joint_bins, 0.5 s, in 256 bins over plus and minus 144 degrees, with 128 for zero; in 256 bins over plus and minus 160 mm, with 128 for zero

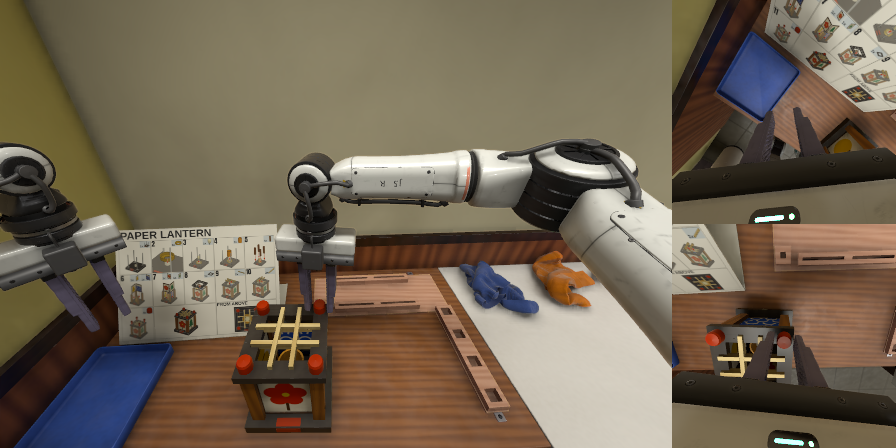R joints 105 22 -101 87 -76 85 -95, 491 -84 997, 0 0 -100, -38 -93 0, 32. L joints 106 42 -100 78 -79 93 -112, 540 280 1026, -1 0 -100, 55 -84 0, 32. Torso joints 379. Base. Camera 157 -24 1374, 83 -23 -50, -27 -96 0

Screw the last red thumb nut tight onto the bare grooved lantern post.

126 128 130 128 127 129 91 56 128 128 128 128 128 128 128 63 129 128 128 128
